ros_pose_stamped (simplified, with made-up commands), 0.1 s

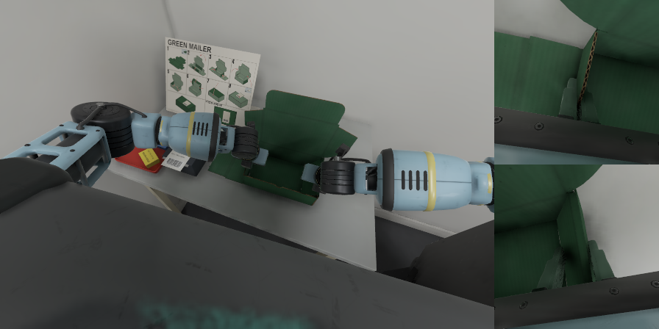R 511 -114 49, 53 1 -84, -5 -100 -4, 34. L 541 107 19, 41 -3 -91, -7 -100 0, 2. Base. Head 16 55. Camera 150 20 562, 55 16 -82, 28 -96 0
right_pose: {position: {x: 0.5112, y: -0.1143, z: 0.0488}, orientation: {x: -0.960, y: 0.028, z: -0.278, w: 0.012}}
right_gripper: {position: 0.0341}
left_pose: {position: {x: 0.5408, y: 0.1073, z: 0.0186}, orientation: {x: 0.977, y: -0.034, z: 0.212, w: 0.007}}
left_gripper: {position: 0.0025}
base: {forward: 0.0000, left: 0.0000, turn_left: 0.000}
head: {pan: 0.280, tilt: 0.959}

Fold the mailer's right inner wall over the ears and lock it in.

right_pose: {position: {x: 0.5107, y: -0.1243, z: 0.0285}, orientation: {x: -0.955, y: 0.023, z: -0.297, w: -0.004}}
right_gripper: {position: 0.0261}
left_pose: {position: {x: 0.5408, y: 0.1082, z: 0.0095}, orientation: {x: 0.979, y: -0.033, z: 0.203, w: 0.007}}
left_gripper: {position: 0.0000}
base: {forward: 0.0001, left: 0.0001, turn_left: 0.000}
